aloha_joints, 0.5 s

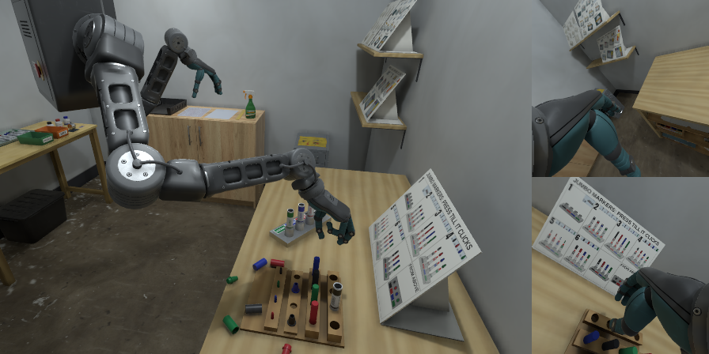R joints -27 45 24 99 19 -64 56, 371 -654 177, -1 -1 -100, 52 -85 0, 33, tips 15 23 124, 24 71 125, 7 71 125, -10 40 66. L joints 20 -7 -27 128 -15 -115 18, 454 70 421, 0 0 -100, -100 0 0, 96, tips 15 12 123, 21 -106 124, 4 -106 125, -13 -107 122. Torso joints 569. Camera -189 -1026 669, 59 67 -44, 76 -65 2
[0.344, -0.126, -0.472, 2.241, -0.269, -2.009, 0.310, 1.00, 0.015, 0.012, 0.123, 0.021, -0.106, 0.124, 0.004, -0.106, 0.125, -0.013, -0.107, 0.122, -0.468, 0.784, 0.422, 1.724, 0.335, -1.114, 0.975, 0.34, 0.015, 0.023, 0.124, 0.024, 0.071, 0.125, 0.007, 0.071, 0.125, -0.010, 0.040, 0.066, 0.569]

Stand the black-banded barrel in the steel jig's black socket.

[0.347, -0.126, -0.472, 2.241, -0.269, -2.011, 0.309, 1.00, 0.015, 0.012, 0.123, 0.021, -0.106, 0.124, 0.004, -0.106, 0.125, -0.013, -0.107, 0.122, -0.557, 0.758, 0.557, 1.554, 0.389, -0.980, 0.927, 0.34, 0.015, 0.023, 0.124, 0.024, 0.071, 0.125, 0.007, 0.071, 0.126, -0.010, 0.040, 0.065, 0.568]
